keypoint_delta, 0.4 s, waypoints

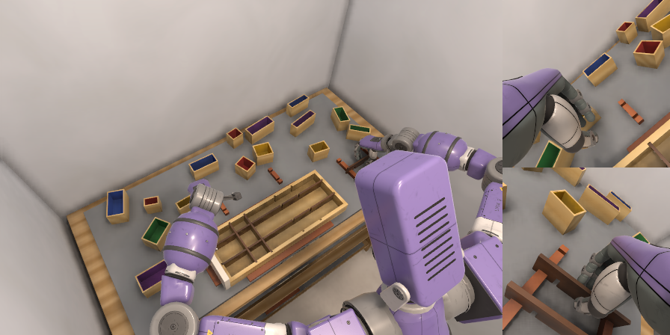R 437 1049 793, 0 100 0, -63 0 77, 20, tips 15 29 124, 24 64 125, 7 65 125, -10 40 67. L -137 919 519, 1 100 0, 39 -1 -92, 14, tips 14 -28 124, 21 -56 125, 4 -57 126, -10 -40 66. Base. Camera 1104, 0 81 58, 100 0 0

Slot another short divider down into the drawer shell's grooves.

R500500500487500515513499484t501514497i498492498m498492497r500500500 L500500500502500496498500504t500500501i500500500m500500499r500501500 B500500500
